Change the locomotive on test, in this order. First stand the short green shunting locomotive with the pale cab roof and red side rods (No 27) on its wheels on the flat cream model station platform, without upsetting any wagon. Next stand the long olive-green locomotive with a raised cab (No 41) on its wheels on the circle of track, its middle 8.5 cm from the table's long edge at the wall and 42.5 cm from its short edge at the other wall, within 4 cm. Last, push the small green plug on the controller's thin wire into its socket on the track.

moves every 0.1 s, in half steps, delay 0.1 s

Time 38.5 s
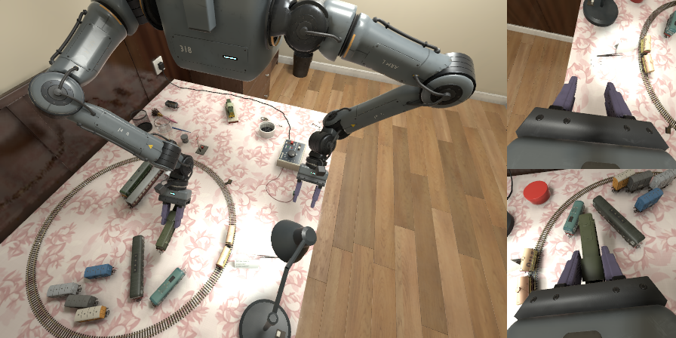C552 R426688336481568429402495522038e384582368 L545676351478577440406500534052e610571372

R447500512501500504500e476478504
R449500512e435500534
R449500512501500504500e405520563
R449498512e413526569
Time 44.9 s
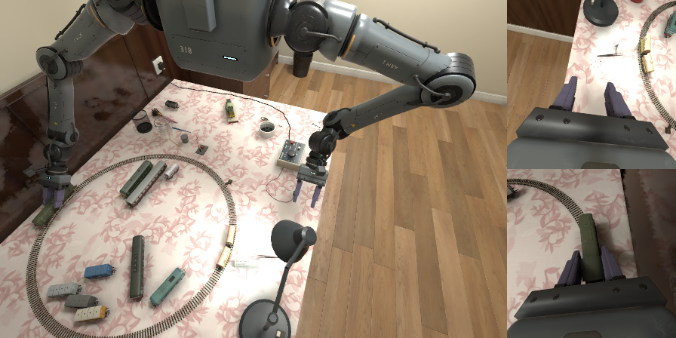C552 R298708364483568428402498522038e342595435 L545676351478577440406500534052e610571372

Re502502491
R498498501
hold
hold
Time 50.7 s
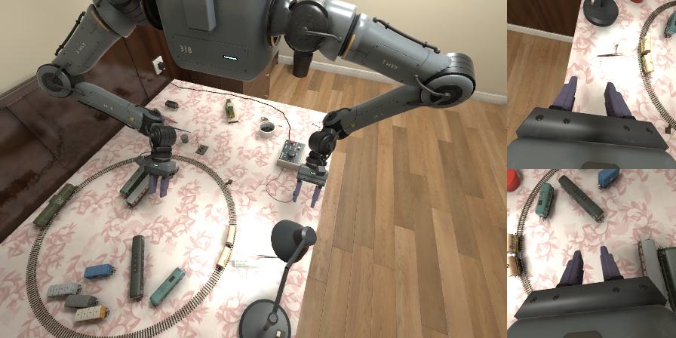C552 R416681362481580443405500531034e350600417 L545676351478577440406500534052e610571372

R604504493508504498500
R602504493508504498500
R598504494506504498500
R590504494506502498500
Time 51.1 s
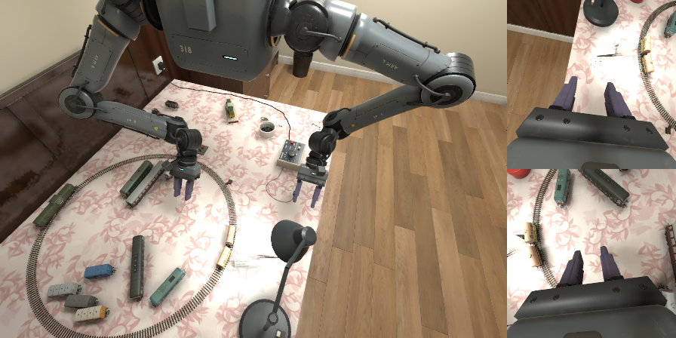C552 R438682360481583448406500534034e366610403 L545676351478577440406500534052e610571372

R569502494505502497500
R545502496
R520500499
R506498498500500500500
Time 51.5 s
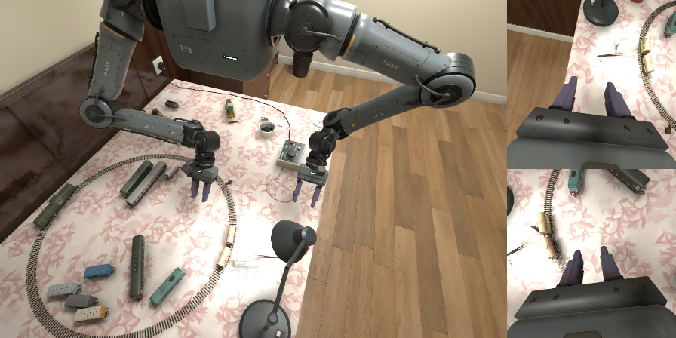C552 R452683359481585450407500536034e379617400 L545676351478577440406500534052e610571372

hold
hold
hold
B496504501
B491511503
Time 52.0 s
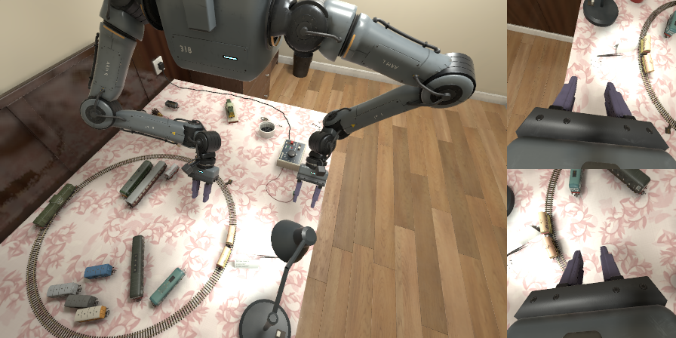C552 R452683359481585450407500536034e380617399 L545676351478577440406500534052e610571372

R505502503 B484518506
B478525509
B472532511
B467537513
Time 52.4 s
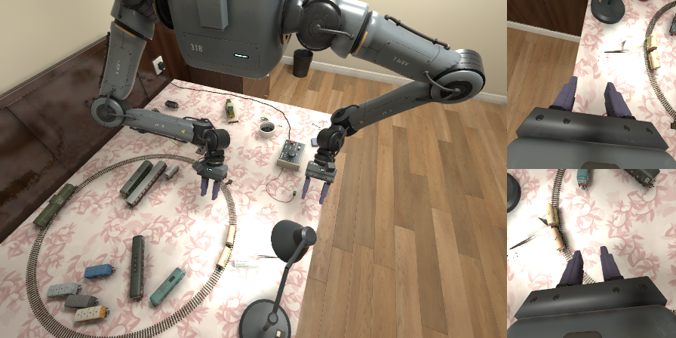C552 R462683362482585450406500534034e389617402 L555676356479577439405500532052e620571378

B463541514
B460545516
B458548517
B457549517
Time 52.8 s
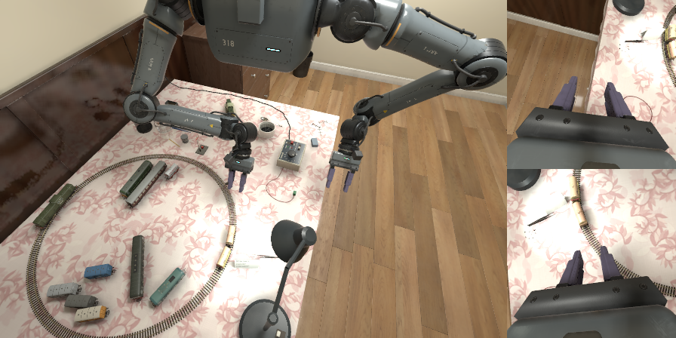C552 R488683371484585449405500530034e413617407 L581676368482577438404500528052e644571394

B456549517
B456548517
B458547516
B461544515
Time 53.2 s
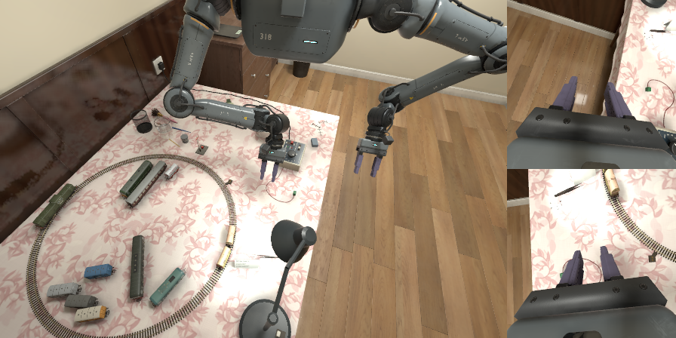C552 R518683383487585448403500525034e442617415 L611676386485577438403500523052e673571415

B465540514
B469535513
B473530511
B479524508
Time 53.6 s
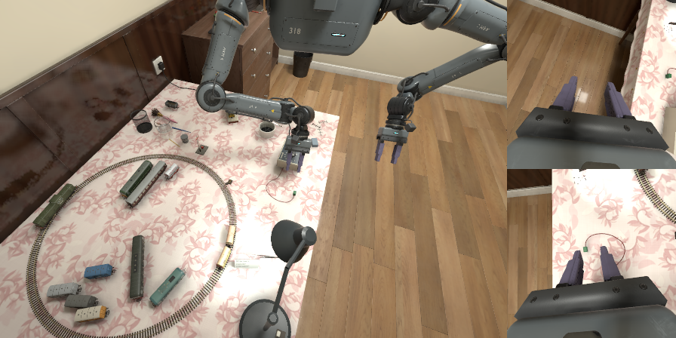C552 R543683394489585448402500520034e465617423 L636676401488577437402500518052e696571433

B486517506
B492509503
hold
hold
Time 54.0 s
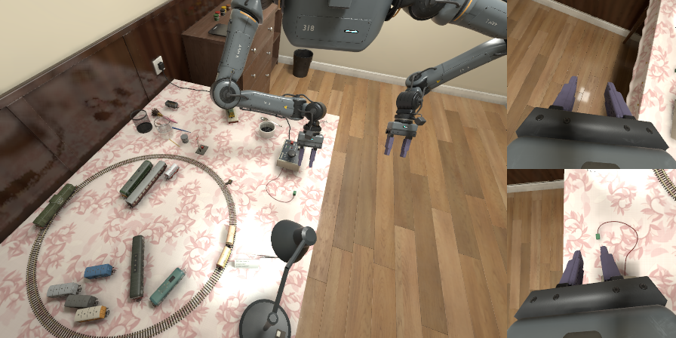C552 R554683399490585448402500518034e475617426 L646676408489577437401500517052e706571441

hold
hold
hold
hold
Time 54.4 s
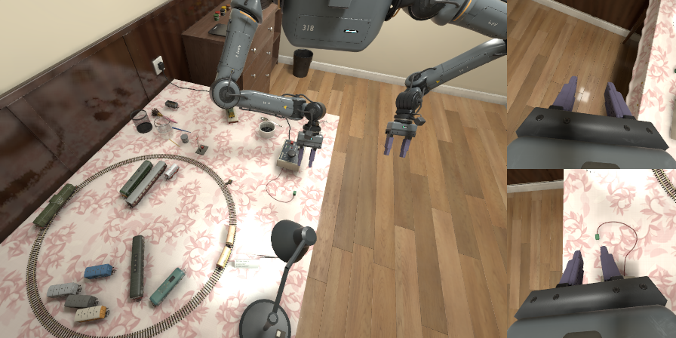C552 R553683399490585448402500519034e475617426 L646676408489577437401500517052e706571441

R497504490508502498500
R494510479515502496500
R489516476522502496500
R486518471524502496500
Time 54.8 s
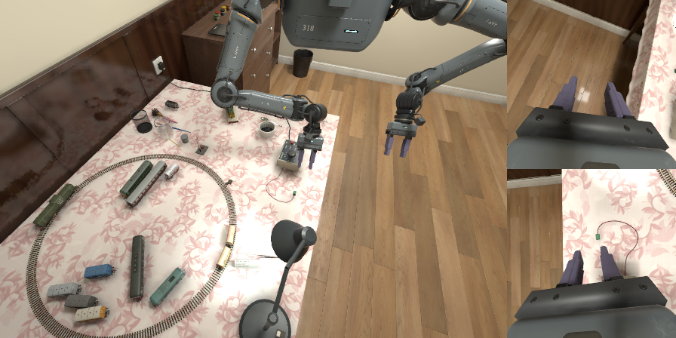C552 R553684397491588453402501520034e473623437 L646676408489577437401500517052e706571441

R483526467526504495500
R481536470529504494500
R484544473531504494500
R485550477533504493500
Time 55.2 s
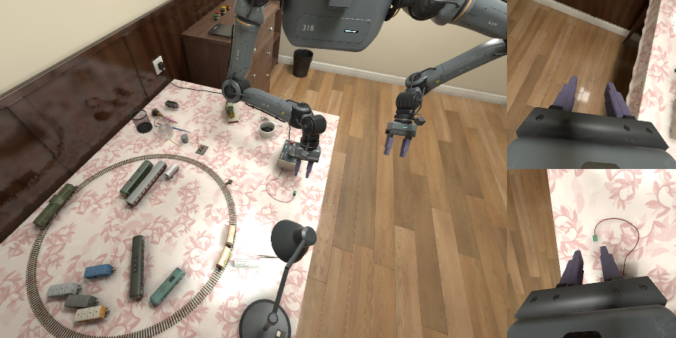C552 R550689390494596473402500522034e485635462 L646676408489577437401500516052e706571441

R488548480529502494500
R492546486523502494500
R494544491517502495500
R497540497510502497500
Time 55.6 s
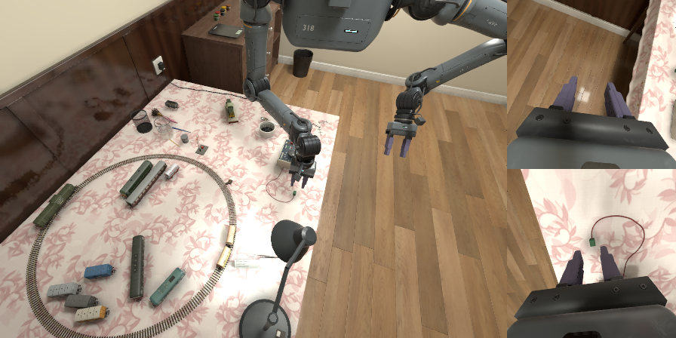C552 R547700386499600495403500524034e505637467 L646676408489577437401500516052e706571441

R499536496504500499500
R499536498e505500495
R500534500
R498532501
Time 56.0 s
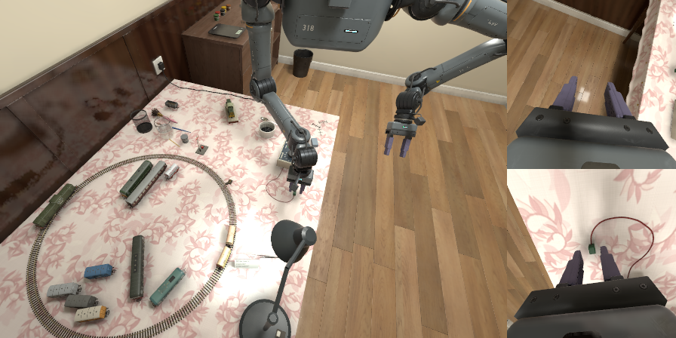C552 R547709385500600500403500524034e510637465 L646676408489577437401500517052e706571441

R502522499
hold
hold
hold
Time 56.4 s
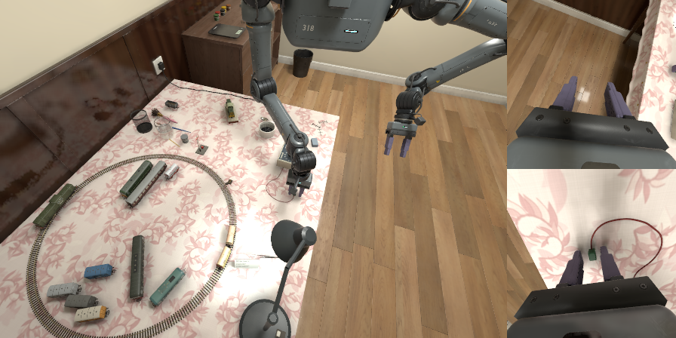C552 R547714385500600500403500525034e510637465 L646676408489577437401500517052e706571441

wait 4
R498502499500500500496
R496502499500500500466
R498500499
hold
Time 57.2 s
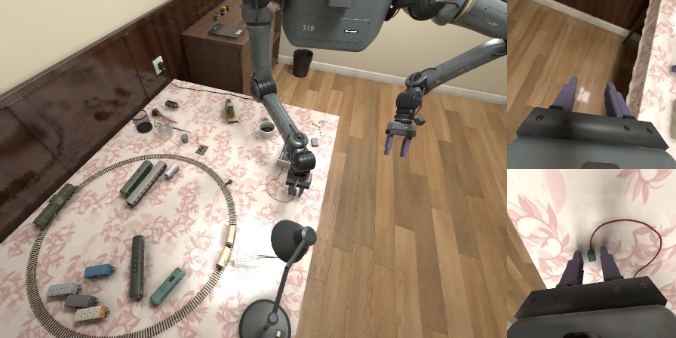C552 R546714385500600500403500525034e510637465 L646676408489577437401500517052e706571441

hold
hold
hold
hold
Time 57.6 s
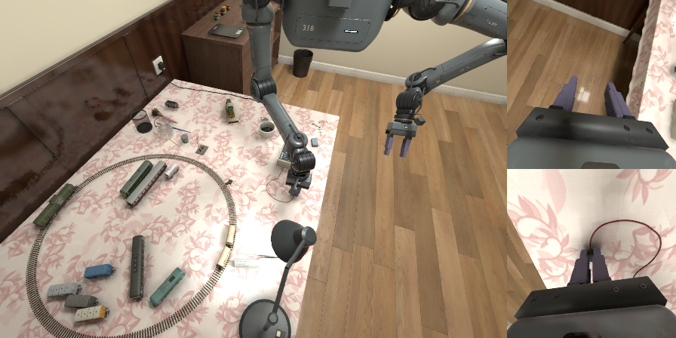C552 R546714385500600500403500525011e510637465 L646676408489577437401500517052e706571441

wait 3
R500474500
R498450501500502500500
R490450503500514500500
R481464505502526499500
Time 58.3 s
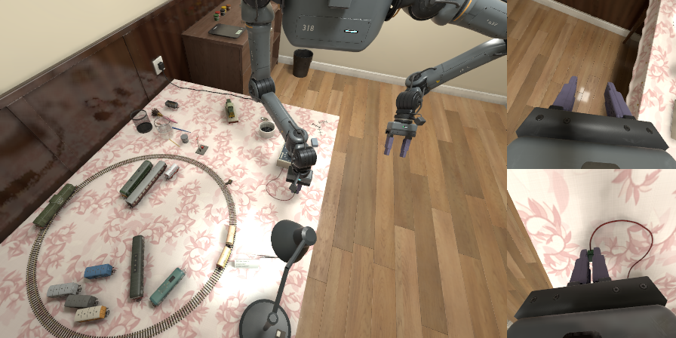C552 R546707385500600500404500527011e509637466 L646676408489577437401500517052e706571441

R475482507502532499500
R472494505501534502500
R472500505501536502500
R474500505500536500500
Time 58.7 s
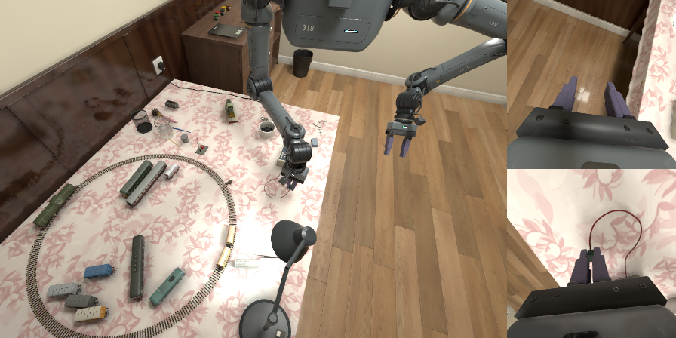C552 R540703386500600500413500550011e506637468 L646676408489577437401500517052e706571441

R474500505500536500500
R472500505500536500500
R472500505500536500500
R472500505501536502500
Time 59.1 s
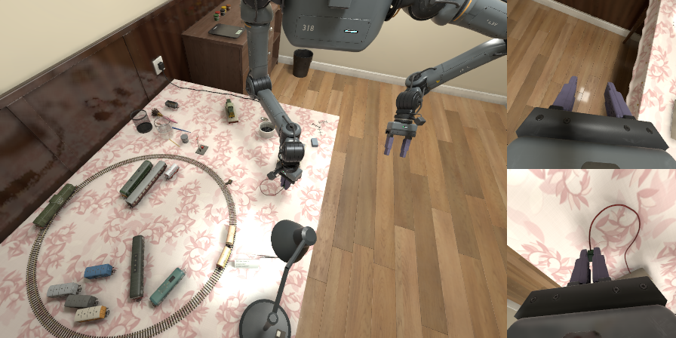C552 R534703388500600500431500572011e506638471 L646676408489577437401500517052e706571441

R472502505501536502500
R472500505500534500500
R474500505500534500500
R474500505500536500500
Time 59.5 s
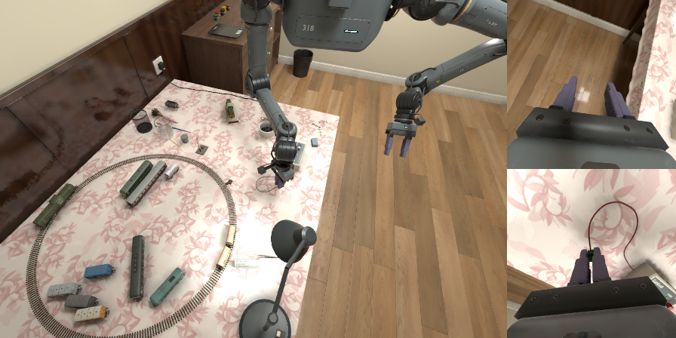C552 R528703389500600500453500588011e505638473 L646676408489577437401500517052e706571441

R472500505498536501500
R472500505501536502500
R473500507501536502500
R474500505500536500500e504500501
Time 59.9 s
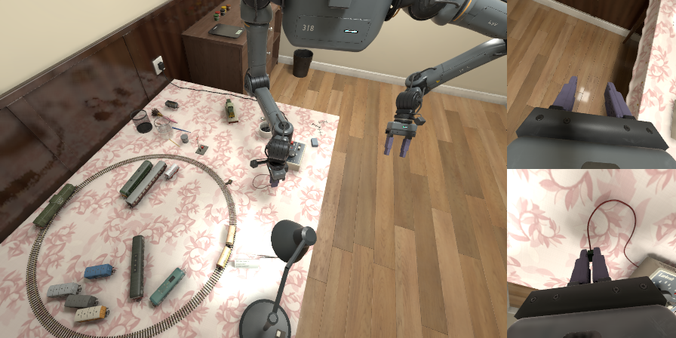C552 R522703390500600500479500598011e504638475 L646676408489577437401500517052e706571441

R472500505500534500500e508500500
R474500505500534500500
R472500505501536502500
R472500505501536502500
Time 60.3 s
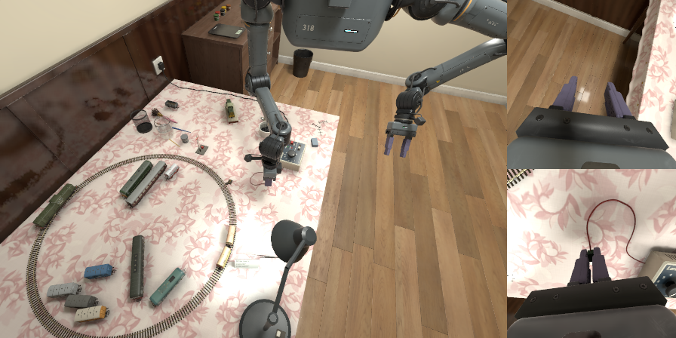C552 R516703391500600500507500600011e505638476 L646676408489577437401500517052e706571441

R472500503500536500500
R474502505500536500500
R473504507500536500500
R472504505500534500500
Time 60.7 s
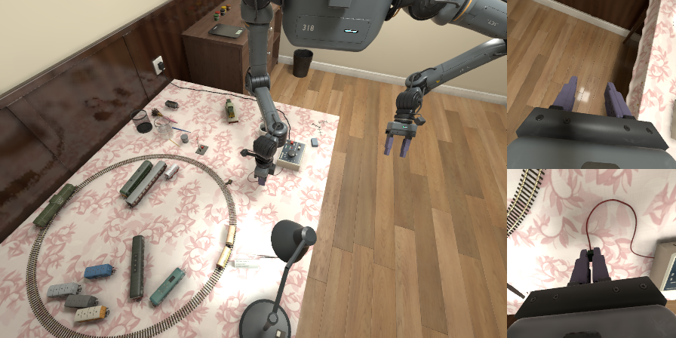C552 R510703392500600500535500594011e505638476 L646676408489577437401500517052e706571441

R472502505500534500500
R474502505500536500500
R474504505500536500500
R472506505501536502500
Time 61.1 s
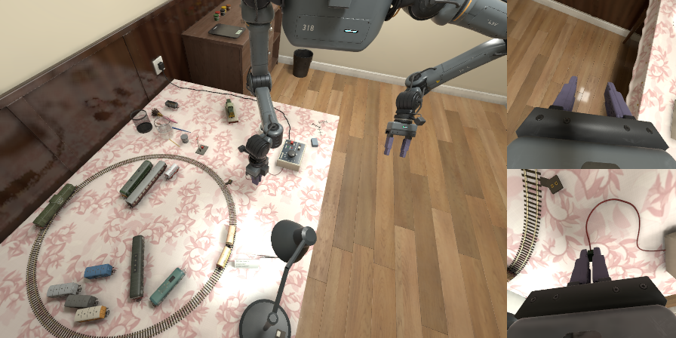C552 R504704394500600500559500581011e507638477 L646676408489577437401500517052e706571441

R472504505501536502500
R472502505500534500500
R472504505500534500500
R475504507500536500500e515500488
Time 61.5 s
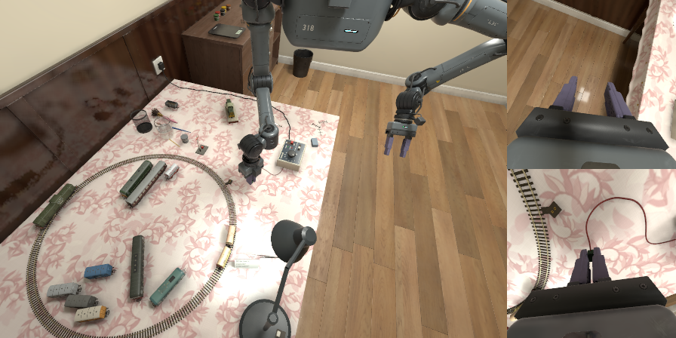C552 R498705395500600500579500562011e508637476 L646676408489577437401500517052e706571441

R472504505500536500500
R474504505500536500500
R472504505501536502500
R472504505501536502500
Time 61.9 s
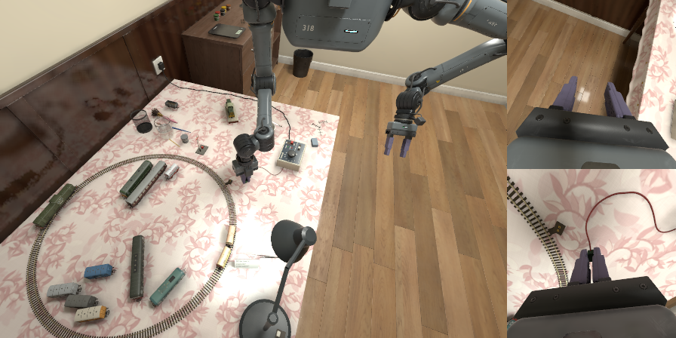C552 R492706396500600500593500537011e512637474 L646676408489577437401500517052e706571441

R472504505500536500500
R472504505500534500500
R474504505500534500500
R472502505500536500500e502498493
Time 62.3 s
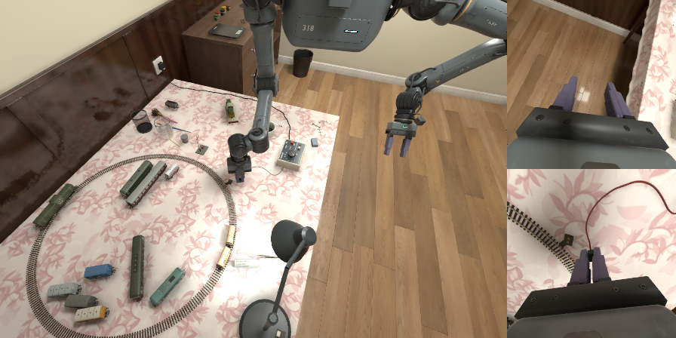C552 R486707397500600500599500511011e515637471 L646676408489577437401500517052e706571441

R472502505500536500500e502498493
R472504505500536500500e507498488
R476504504500534500500e504500491
R476504504501530502500e497500497
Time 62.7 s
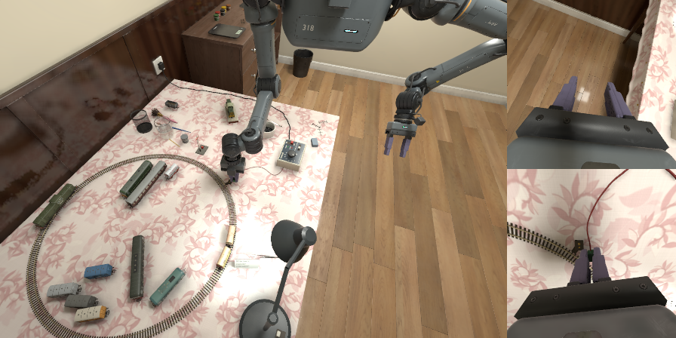C552 R480708398500600500599500483011e516636469 L646676408489577437401500517052e706571441

R485502504501518502500
hold
hold
hold
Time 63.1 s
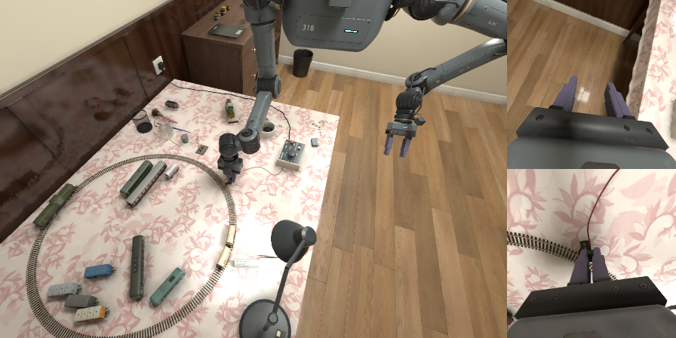C552 R477708399499600500596501472011e516636468 L646676408489577437401500517052e706571441

hold
hold
R498500499
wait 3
R496500501499506498500
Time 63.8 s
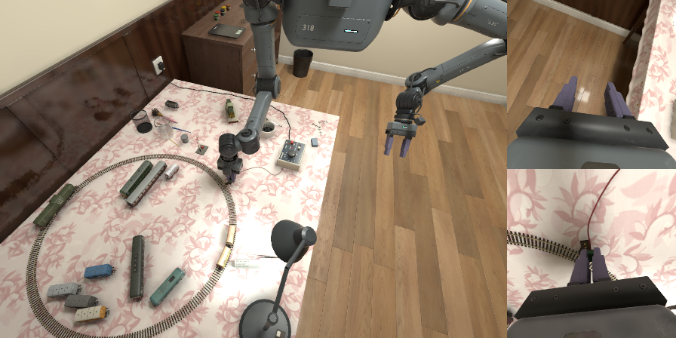C552 R477708399499600500596501472011e516636468 L646676408489577437401500517052e706571441

R492500502499512498500
hold
hold
hold
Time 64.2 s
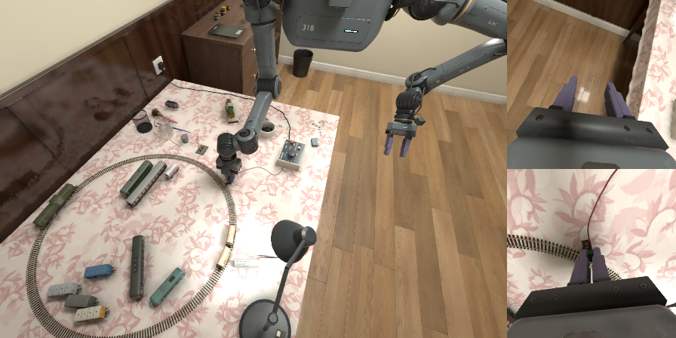C552 R476708399500600500594500467011e516636467 L646676408489577437401500517052e706571441

hold
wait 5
Re496502507
Re485504521
R498500501e481504530
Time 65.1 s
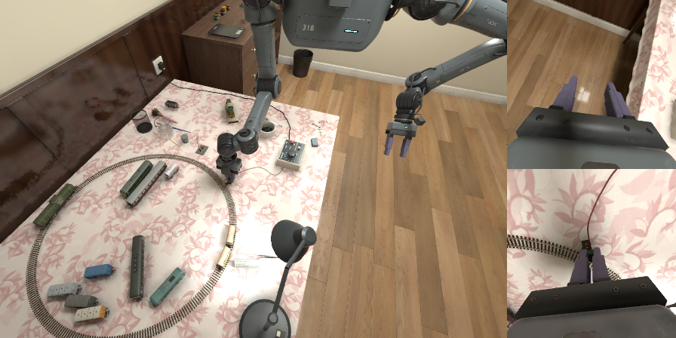C552 R476708399500600500594500467011e516636468 L646676408489577437401500517052e706571441

Re484504531
Re489502528
Re490502525
Re494500522
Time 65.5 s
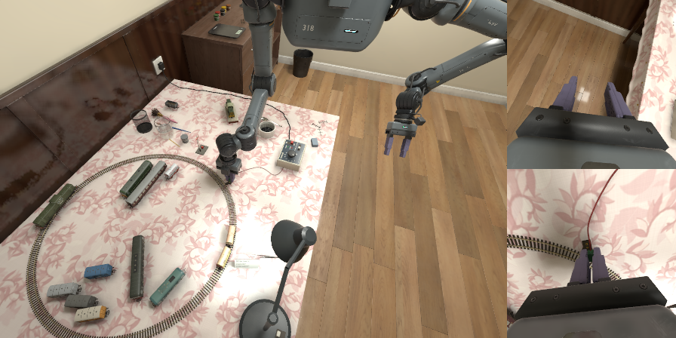C552 R476708399500600501594500467011e511637474 L646676408489577437401500517052e706571441

R496508507
R491518513498502501500e513498511
R494518510
R498514507
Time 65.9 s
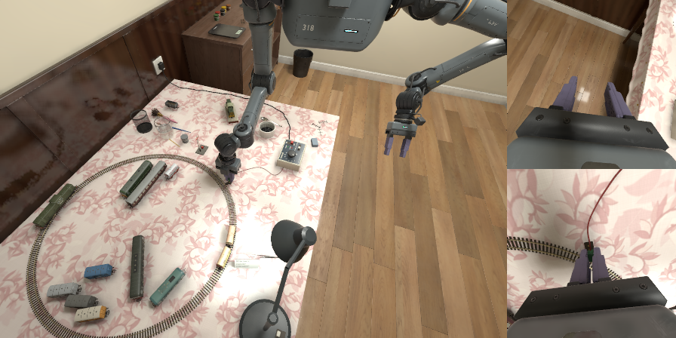C552 R475710400500600500594500466011e511637478 L646676408489577437401500517052e706571441

R498508501
hold
R500500500
hold
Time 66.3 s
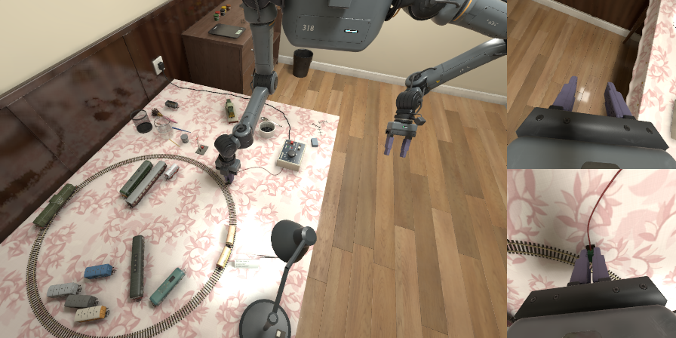C552 R474712401500600500594500466011e513637478 L646676408489577437401500517052e706571441

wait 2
R501502502
R501506502
R500508500
hold
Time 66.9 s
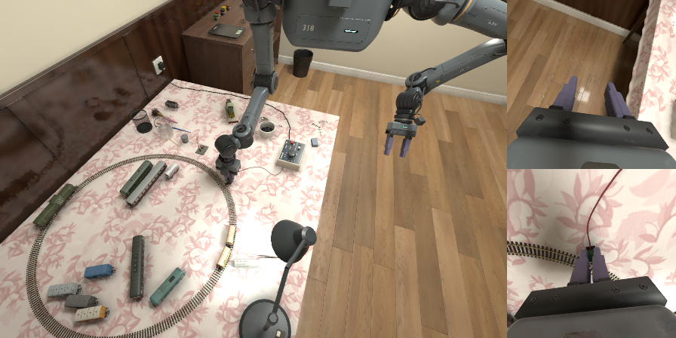C552 R475713402500600500594500466011e513637478 L646676408489577437401500517052e706571441

R500502500
hold
hold
R500504500
R500506500
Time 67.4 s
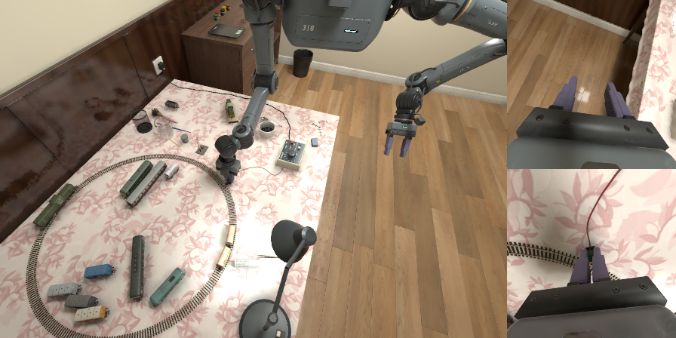C552 R475713401500600500594500466011e514637477 L646676408489577437401500517052e706571441

R500508500
R500510500
hold
hold
R500508500
R500504500500500500523
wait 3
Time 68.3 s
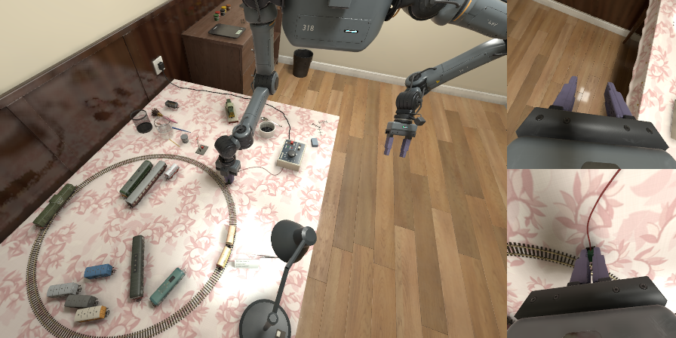C552 R475714402500600500594500466011e514637477 L646676408489577437401500517052e706571441

hold
hold
hold
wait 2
Re485502514
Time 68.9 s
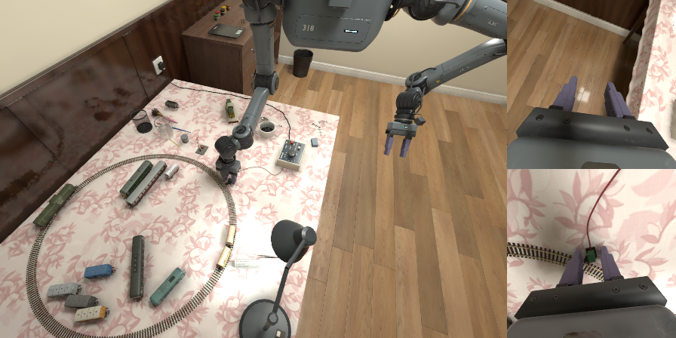C552 R475714401500600500594500466034e514637477 L646676408489577437401500517052e706571441

Re476502525
Re477500523
Re480500518
Re481500513
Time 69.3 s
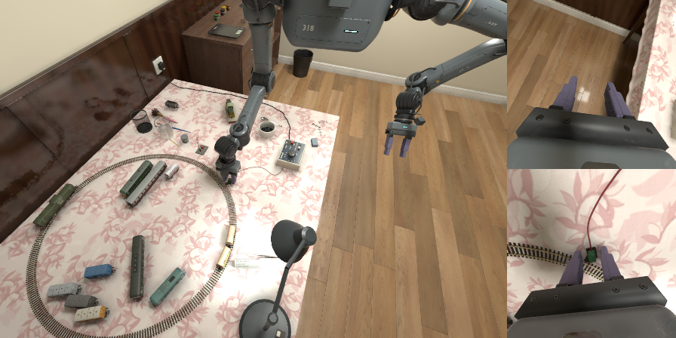C552 R474714402500600500594500466034e510637481 L646676408489577437401500517052e706571441

R498500501e480500512
Re481500507
Re480500503
Re478500502
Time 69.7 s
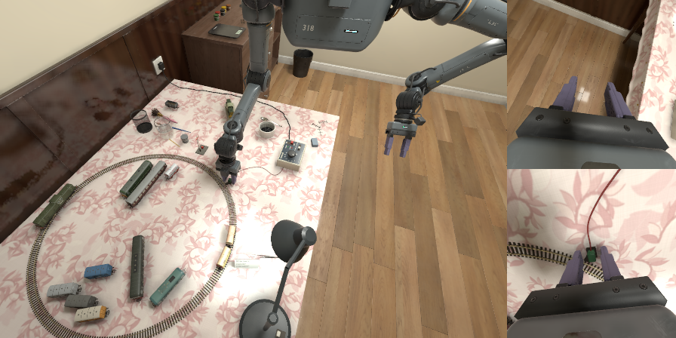C552 R474714401500600500594500466034e505637484 L646676408489577437401500517052e706571441

Re475500499
Re474500495
Re469500494
Re466498490
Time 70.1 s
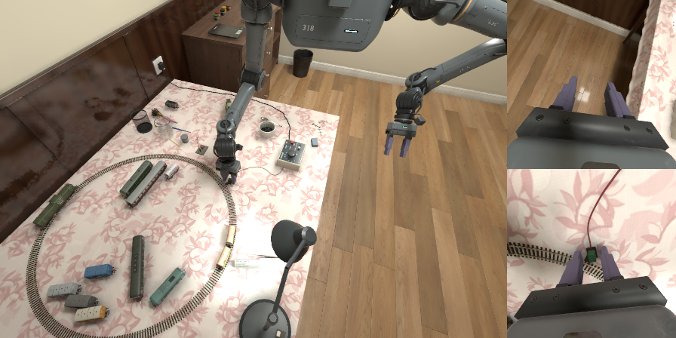C552 R474714401500600500594500466034e499637484 L646676408489577437401500517052e706571441

Re464496489
Re458496489
Re451494486
Re446490485
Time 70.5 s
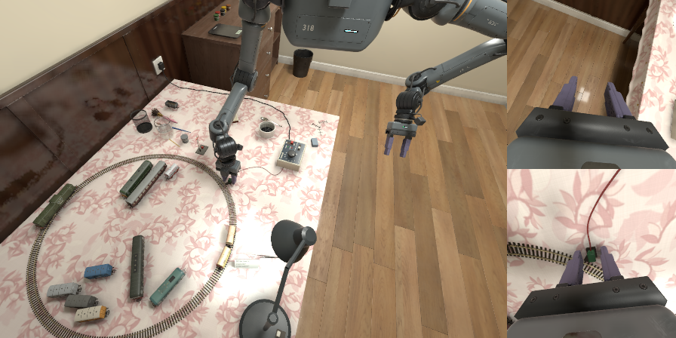C552 R474714401500600500594500466034e490636483 L646676408489577437401500517052e706571441

Re441486483
R502500499e435484482
Re430478479
Re430474478
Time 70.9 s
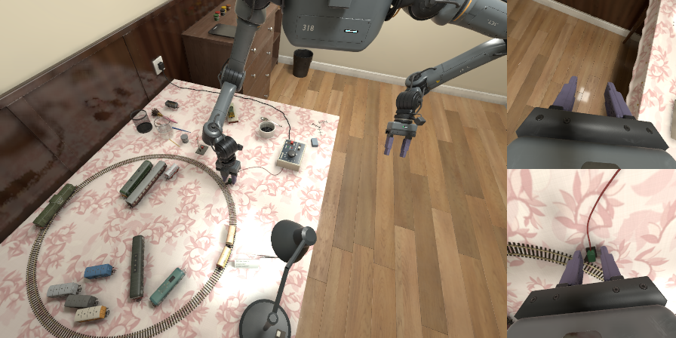C552 R475714401500600500594500466034e476633480 L646676408489577437401500517052e706571441

R498484501e454480483
R498460501e487494489
R503452495501500498500e481490476
R503458489505500497500e447470450
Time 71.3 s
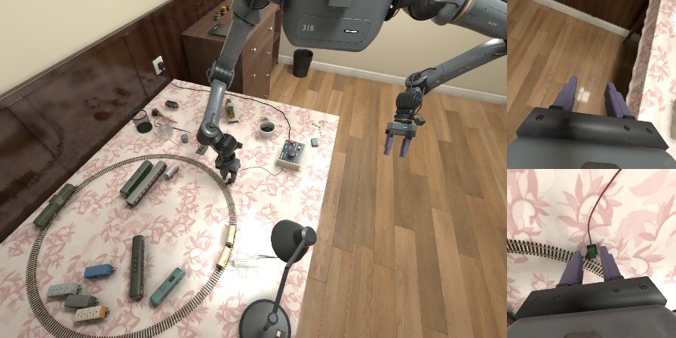C552 R474710402500600500594500466034e466629477 L646676408489577437401500517052e706571441

R500462485507498496500e405438430
R495466495510500497500e401424432
R492468502514502496500e427430437
R499466496517500493500e444428422
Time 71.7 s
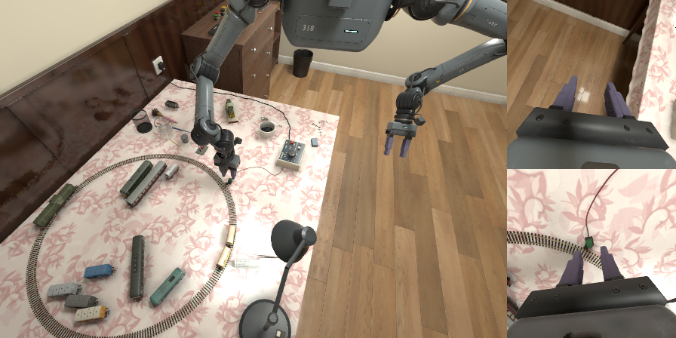C552 R474701400501600504594500467034e449618464 L646676408489577437401500517052e706571441

R499464488520500490500e450418408
R494460485524500489500e466416404
R492458488527500491500e482418403
R494458485527500491500e494422410
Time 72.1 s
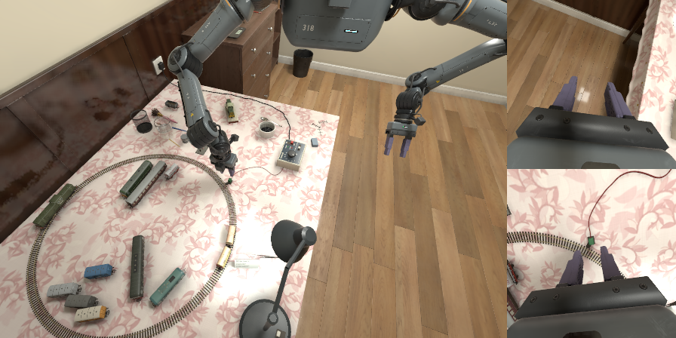C552 R474692398508597522594500466034e438597441 L646676408489577437401500517052e706571441

R494466485521500492500e504442431
R495476489515500494500e506462455
R499488496e504482478
Re502494493
